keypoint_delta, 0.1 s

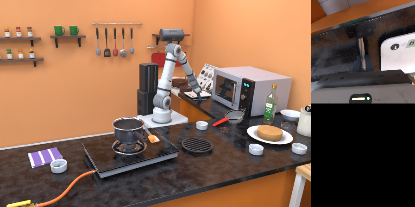R 414 725 2233, 41 91 9, -20 -1 98, 12. Base. Camera 740, 1 33 94, 100 -2 0

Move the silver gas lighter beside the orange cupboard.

R500500500499500504501500495 B500500500
